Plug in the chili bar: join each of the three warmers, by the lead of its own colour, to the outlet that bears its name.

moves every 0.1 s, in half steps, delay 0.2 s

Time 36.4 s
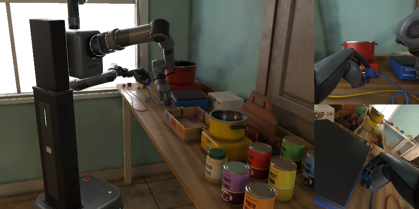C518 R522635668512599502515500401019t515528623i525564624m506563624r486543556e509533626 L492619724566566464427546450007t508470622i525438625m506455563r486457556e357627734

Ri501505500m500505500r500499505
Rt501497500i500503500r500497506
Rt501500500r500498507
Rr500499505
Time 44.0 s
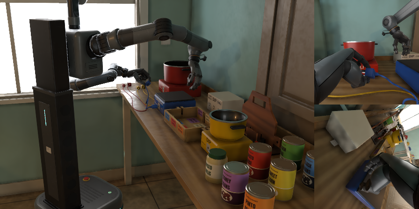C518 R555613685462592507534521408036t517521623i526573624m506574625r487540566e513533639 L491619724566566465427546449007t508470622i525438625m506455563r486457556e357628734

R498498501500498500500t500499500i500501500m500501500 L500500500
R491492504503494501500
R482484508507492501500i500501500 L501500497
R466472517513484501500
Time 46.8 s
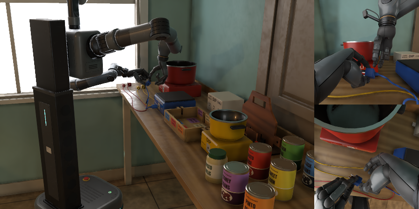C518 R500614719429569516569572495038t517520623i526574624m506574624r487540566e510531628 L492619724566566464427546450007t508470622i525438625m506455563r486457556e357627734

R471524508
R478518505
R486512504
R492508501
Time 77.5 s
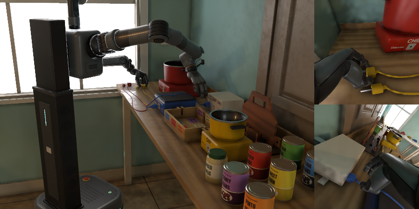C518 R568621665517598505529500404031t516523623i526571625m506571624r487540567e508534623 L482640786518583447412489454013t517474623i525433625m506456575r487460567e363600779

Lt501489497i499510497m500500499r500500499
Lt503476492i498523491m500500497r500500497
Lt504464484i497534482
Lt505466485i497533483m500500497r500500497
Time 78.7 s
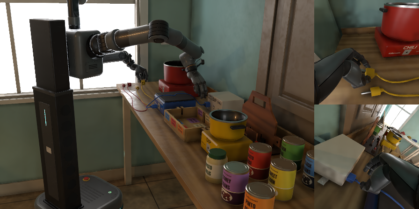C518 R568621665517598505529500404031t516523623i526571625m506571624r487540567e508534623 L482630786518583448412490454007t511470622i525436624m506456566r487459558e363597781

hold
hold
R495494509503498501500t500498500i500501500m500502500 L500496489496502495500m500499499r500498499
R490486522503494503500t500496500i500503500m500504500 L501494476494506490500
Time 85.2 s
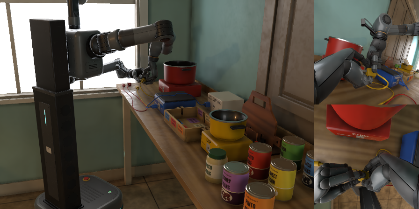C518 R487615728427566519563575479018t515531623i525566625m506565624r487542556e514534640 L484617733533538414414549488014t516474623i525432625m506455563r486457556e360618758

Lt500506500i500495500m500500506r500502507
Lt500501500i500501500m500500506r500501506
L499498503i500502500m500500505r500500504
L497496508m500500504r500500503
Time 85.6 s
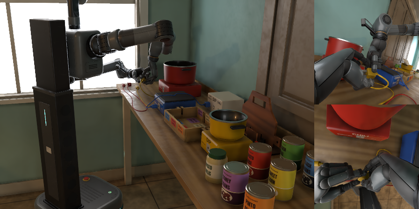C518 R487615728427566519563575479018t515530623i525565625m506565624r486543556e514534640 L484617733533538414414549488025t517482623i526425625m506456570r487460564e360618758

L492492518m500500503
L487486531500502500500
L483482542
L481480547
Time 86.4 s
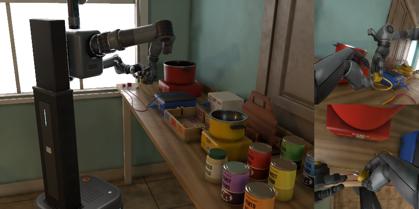C518 R487615728427566519563575479018t515530623i525565625m506565624r486543556e514534640 L479611747533538414414549489024t517481623i526426625m506456575r487460566e358615763

hold
hold
Rt508533486
R502496495499502498500
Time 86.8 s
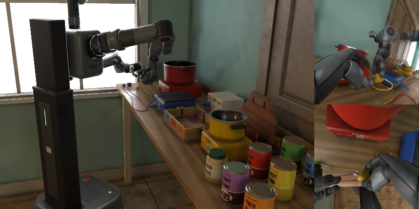C518 R487615728427566519563575479018t515530623i525565625m506565624r486543556e514534640 L479611748533538413414549489024t517481623i526426625m506456575r487460566e357615763

R505490485498504496500
R513478469495508493500
R522466449494514490500
R531456435490518487500
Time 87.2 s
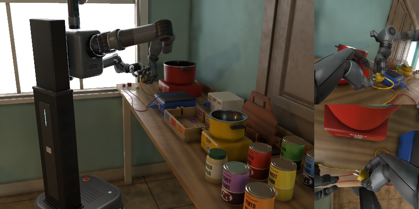C518 R489612724431569521564572475018t517530623i525566625m506564624r486543556e513533637 L479611748533538413414549489024t517481623i526426625m506456575r487460566e358615763

R536450424489522483500t507536484i498476491m500483492
R536446420489522483500t508540480i498474489m500480490
R538446419487522484500t508544476i498472487m500478488
R542452419486522482500t509545474i498471487m500477488
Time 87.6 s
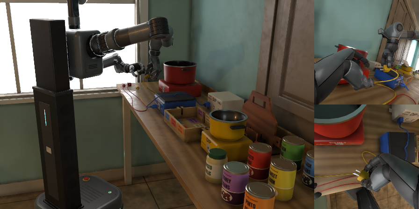C518 R496603709442577526567563461018t517530623i525566625m506564624r486543556e505530620 L479611747533538413414549489024t517481623i526426625m506456575r487460566e358615763

R547456420486524482500
R550462418487524484500
R552466417487522484500
R555470419486522482500e458514452
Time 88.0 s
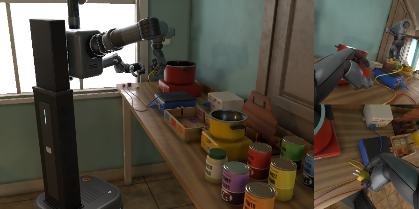C518 R508593690459587527565549442018t516531623i525565625m506564624r486543556e495530606 L479611748533538413414549489024t517481623i526426625m506456575r487460566e358615763

R555472419486524482500
R556474422486524482500
R561478422486524482500
R566488429488522481500
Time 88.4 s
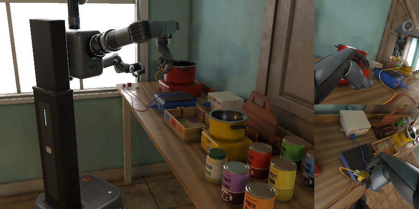C518 R518588674473593525560536429018t516531623i525565625m506564624r486543556e486532597 L479611747533538413414549489024t517481623i526426625m506456575r487460566e358615763

R571500436488522481500e487504490
R577510442486524482500e500500500
R582520448486524482500e509496507
R579530452488524481500e514496512
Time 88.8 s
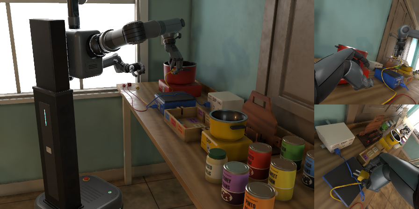C518 R534587659489598519550522416018t516531623i525565625m506564624r486543556e483533594 L479611747533538413414549489024t517481623i526426625m506456575r487460566e358615763

R571538453488522481500
R557550450488522481500
R542564450488524481500
R529572451488524481500
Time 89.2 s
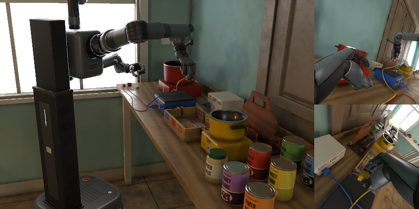C518 R551597647507599510535507407018t516531623i525565625m506564624r486543556e485532596 L479611748533538413414549489024t517481623i526426625m506456575r487460566e357615763

R521572457489520483500
R513560464490516487500
R507542475494510490500
R504522488498506494500t509542477i498472488m500478488
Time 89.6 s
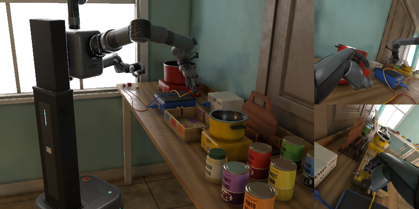C518 R555610638517599501522497403018t516531623i525565625m506564624r486543556e489531599 L479611748533538413414549489024t517481623i526426625m506456575r487460566e357615763

R500508496t508537483i498475490m500481490r500500499
Rt507532486i498477491m500483492
hold
Rt506533486r500500501
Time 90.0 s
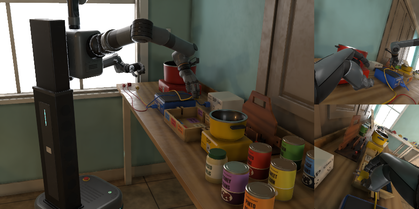C518 R555613637519598500520496402018t517530623i525565625m506564624r486543556e490531600 L479611748533538413414549489024t517481623i526426625m506456575r487460566e357615763

R503500503
R508504508
R515512515497498499500
R525518522
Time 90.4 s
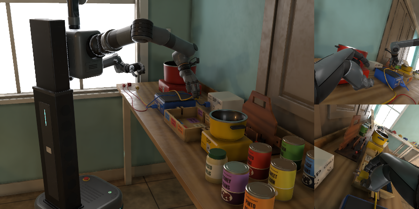C518 R556614637519598500520496402018t517530623i525565625m506563624r486543556e491531601 L479611747533538413414549489024t517481623i526426625m506456575r487460566e358615763

R535524531498498501500
R540528538500496500500
R543530541499496498500
R543530541499496498500t506538482i498475490m500482491
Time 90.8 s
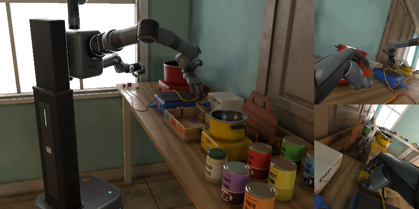C518 R563619644519598499522495403018t517529623i525565625m506563624r486543557e499532609 L479611747533538413414549489024t517481623i526426625m506456575r487460566e357615763

R539530536t507542478i498473488m500480489
R531530528500498500500e528506547
R521530519500498500500t506537483i498476490m500482491r500500499e523508538
R512526512t505533486i498478492m500484492e515508524
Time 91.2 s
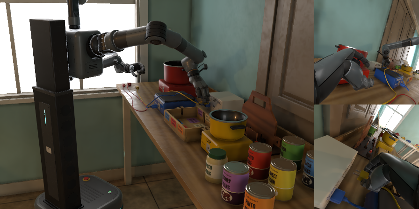C518 R571626651519598499524494403018t517530623i525565625m506564624r486543557e507535619 L479611748533538413414549489024t517481623i526426625m506456575r487460566e357615763

R503528503
R502522499
R502518499r500500501
R502512499i498478491
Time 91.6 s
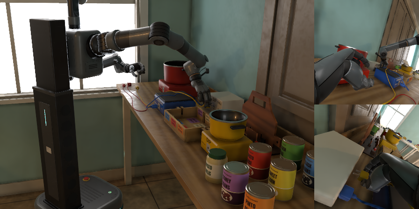C518 R573632653519598499524494403018t516530623i525565625m506564624r486543556e509537624 L479611747533538413414549489024t517481623i526426625m506456575r487460566e357615763

R500506500
hold
hold
hold
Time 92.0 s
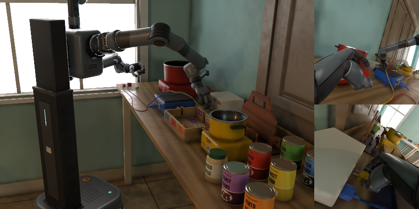C518 R573633653519598499524494403018t516529623i525565625m506564624r486543557e510537624 L479611747533538413414549489024t517481623i526426625m506456575r487460566e358615763

R503500501
R505500502
R508500503
R510500504
R510500504
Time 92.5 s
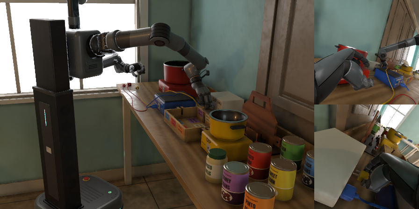C518 R574633653519598499524494403018t516529623i525565625m506564624r486543557e510538625 L479611747533538413414549489024t517481623i526426625m506456575r487460566e358615763

R508500503
hold
R503500501t507538482i498476490m500482491
Rt508542478i498473488m500480489
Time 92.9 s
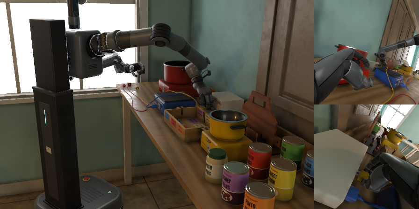C518 R576633653519598499524494403018t516529623i525565625m506564624r486543557e511538626 L479611747533538413414549489024t517481623i526426625m506456575r487460566e358615763

Rt509546475i498471487m500478488
hold
R505500502502502499500
R510500504500504500500 L500500500
R516500506500504500500
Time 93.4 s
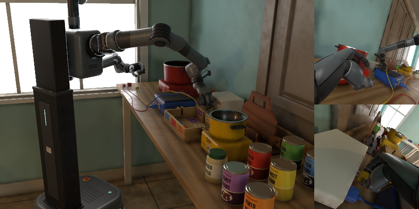C518 R576633653519598499524494403018t516530623i525565625m506564624r486543557e511538626 L479611747533538413414549489024t517481623i526426625m506456575r487460566e358615763

R521500509501506502500
R524500510501512502500
R524500510499516503500
R524500511500514500500m500476487
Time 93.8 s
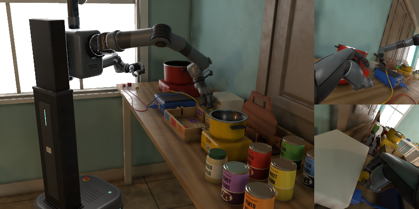C518 R578633654517599497518495402018t514530623i525564625m506564624r486543557e512540630 L478611747533538413414549489024t517481623i526426625m506456575r487460566e358615763

R523502514500510500500t511546474i498473489m500477488
L505502502
hold
R520502511
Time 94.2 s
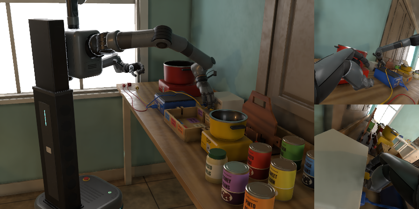C518 R579633654514599495509494401017t511532622i525564625m506566625r486543557e514542633 L478610747533538413414549489024t517481623i526426625m506456575r487460566e358615763

R520502511503498497500 L505504502
hold
hold
R522500512501500502500
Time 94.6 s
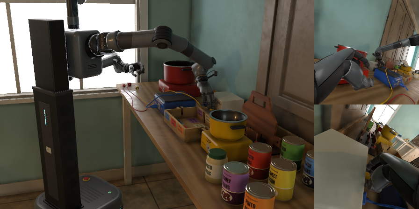C518 R579633654514599495508494400017t510532622i525565625m506566625r486543557e514542634 L478610747533538413414549489024t517481623i526426625m506456575r487460566e357615763

R523498514500504504500
R522498510502492504500
R522498506503480501500
R521500504504478494500
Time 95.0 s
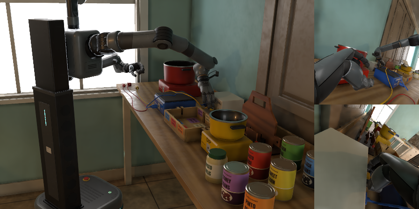C518 R579633654510599494507493401017t510532622i525565625m506567625r486543557e514543635 L478610747533538413414549489024t517481623i526426625m506456575r487460566e357615763

R521504504504482490500
R521506504505492485500 L509504501
R523508508505504485500
R522508512502514490500
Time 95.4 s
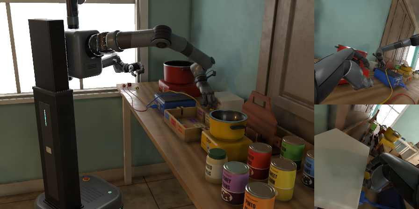C518 R578633654516599496515494401017t512532622i525565625m506566625r486543557e513541632 L477610747533538413414550489024t517481623i526426625m506456575r487460566e357615763

R522508517503520497500
R522506517501518502500
R520502517501510508500
R521498515502498510500
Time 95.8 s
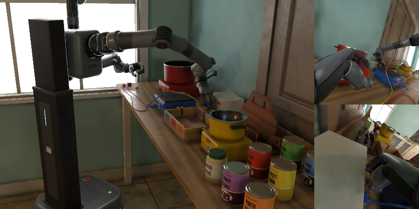C518 R579633654516598493499493400016t508534621i525565625m506568625r486543557e514543635 L478610747533538413414549489024t517481623i526426625m506456575r487460566e358615763

R520498511503488507500 L505502502
R519498509503482501500
R518500508503478497500
R518500506503478492500
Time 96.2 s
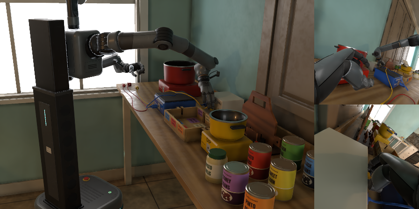C518 R579633654511599493504493400016t509533622i525565625m506567625r486543557e515543636 L478610747533538413414549489024t517481623i526426625m506456575r487460566e358615763

R515502505505478491500
R512502502505478491500
R507502501505478491500
R507502501502484495500
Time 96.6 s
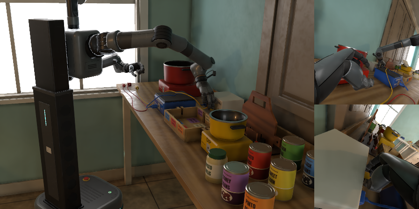C518 R578633654516599497517494402017t512532622i525566626m506566625r486543557e513541631 L478610747533538413414549489024t517481623i526426625m506456575r487460566e357615763

R510502502501490497500
hold
hold
R510502502 L504502500
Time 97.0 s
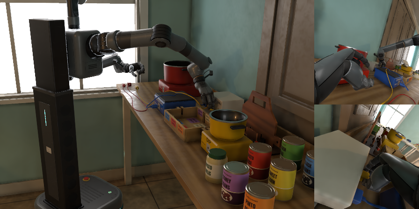C518 R578633654518598498523494403017t514532623i525566626m506565624r486543557e512540628 L478611747533538413414549489024t517481623i526426625m506456575r487460566e357615763

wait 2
R512502504502500499500
R515502505502506499500
R519502509501512502500
R524502511499514503500
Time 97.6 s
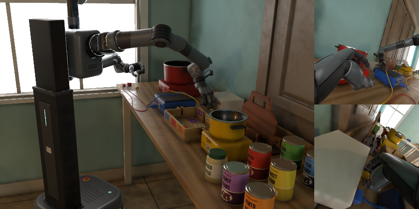C518 R578633654518598498518494402017t513532622i525566626m506566625r486543557e512540629 L478611747533538413414549489024t517481623i526426625m506456575r487460566e358615763

R524502511501512502500e508504529
R524502511503510501500
R524500511502510504500
R525496513500506506500 L505502502
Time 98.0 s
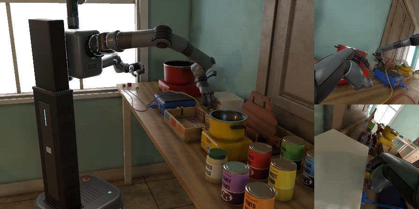C518 R579633654514599495508494401017t510533622i525565626m506567625r486543557e514542634 L478610747533538413414549489024t517481623i526426625m506456575r487460566e358615763

R524496510502492504500
R522498506502478499500
R523500503503476492500
R523502503504480490500 L505504502
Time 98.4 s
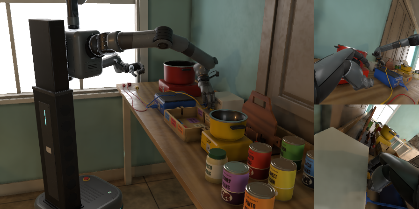C518 R579633654511599494512493401017t511532622i525565626m506566625r486543557e514542635 L478610747533538413414550489024t517481623i526426625m506456575r487460566e358615763

R524506505505492487500
R524508510505504485500
R523508514504514490500
R524508516503520497500 L511504500
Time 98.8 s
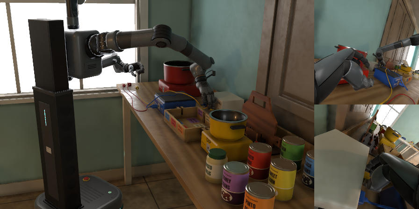C518 R579633654518598496513494401017t511532622i525565626m506566625r486543557e513541632 L477610747533538413414550489024t517481623i526426625m506456575r487460566e357615763

R524504516501518502500
R522500517502512506500
R523498514504500509500
R522496512502488510500 L506502504
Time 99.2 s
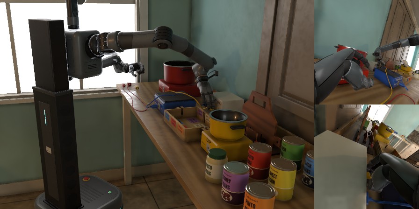C518 R579633655515599493498493400016t508534621i525565626m506568625r486543557e515543637 L478610747533538413414549489024t517481623i526426625m506456575r487460566e357615763

R524496510502476506500
R522496506504472498500
R523500503505474491500 L505504502
R523502503504480490500
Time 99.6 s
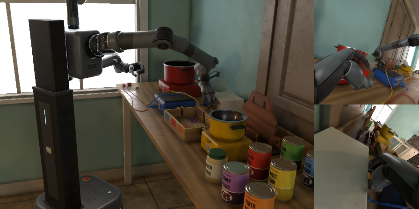C518 R579633654511599494511493401017t511533622i525566626m506567625r486543557e514542635 L478610747533538413414550489024t517481623i526426625m506456575r487460566e358615763

R524506505505490487500
R525508507505502485500
R524506511503510492500
R525504513502510499500
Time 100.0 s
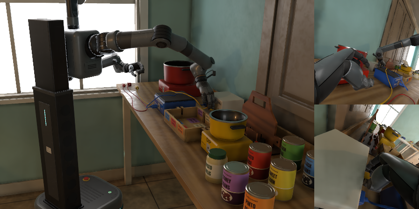C518 R579633654518598496512494401017t511533622i525566626m506566625r486543557e513541632 L477610747533538413414550489024t517481623i526426625m506456575r487460566e357615763

R522504510503498501500
R518502508502484499500
R512502504503474497500
R509502501502472495500
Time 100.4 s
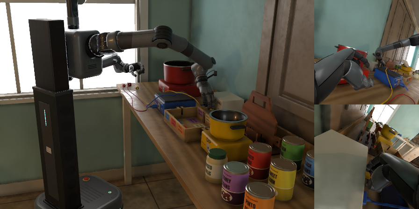C518 R579633654516599496512494401017t511533622i525566626m506567625r486543557e514541633 L478610747533538413414549489024t517481623i526426625m506456575r487460566e357615763

R509502501502480495500
R510502502503488497500
hold
hold
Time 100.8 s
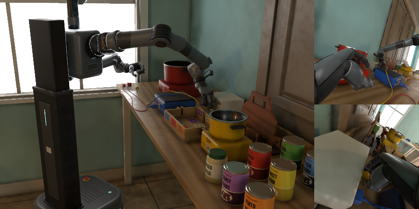C518 R578633654519598498522494403017t514532622i525566626m506566625r486543557e512539629 L478611748533538413414549489024t517481623i526426625m506456575r487460566e357615763

R513500505500500500500 L504502500
R516500506501506502500
R519502509501512502500 L504502500
R524502510501514502500
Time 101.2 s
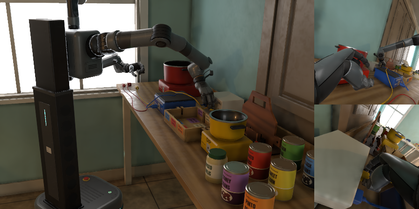C518 R578633654517599497518494402017t513532622i525566626m506566625r486543557e512540630 L478611747533538413414549489024t517481623i526426625m506456575r487460566e357615763

R524502511500512500500
R524502511500508500500
R524498511502508504500
R524496511502506506500
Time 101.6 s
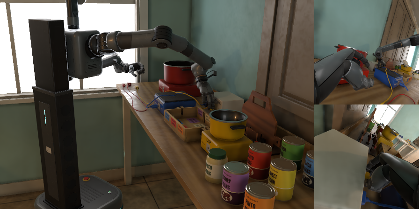C518 R579633654514599494508493401017t510533622i525566626m506567625r486543557e514542634 L478610747533538413414550489024t517481623i526426625m506456575r487460566e358615763

R524496510502494504500 L505502502
R522496506502478499500 L503502503
R523500503504476494500
R523502503506482489500
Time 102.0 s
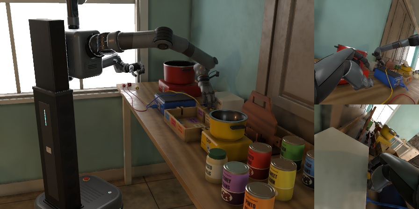C518 R579633654510599494510493401017t510533622i525566626m506567625r486543557e514542634 L478610747533538413414549489024t517481623i526426625m506456575r487460566e358615763

R524506505505492485500
R524508510505504485500
R525508513502514490500
R524508516503520497500
